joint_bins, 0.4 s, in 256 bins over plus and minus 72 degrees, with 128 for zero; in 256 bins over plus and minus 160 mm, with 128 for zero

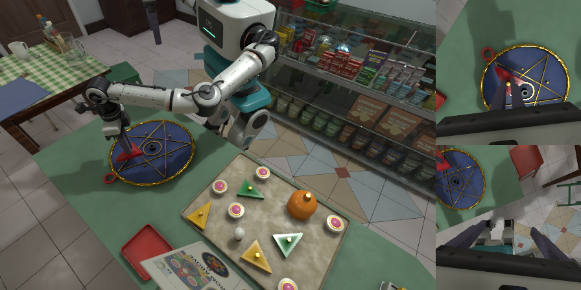R joints 121 39 -82 113 -56 104 -90, 332 -138 321, 0 0 -100, -17 -99 0, 128. L joints 79 22 -67 56 70 -99 12, 607 206 92, 0 1 -100, -32 -95 -1, 12. Torso joints 355. Base. Camera 569 815 731, -32 -55 -77, -87 49 1

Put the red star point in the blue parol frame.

128 128 128 128 128 128 128 255 127 128 129 127 128 129 131 0 128 128 128 128
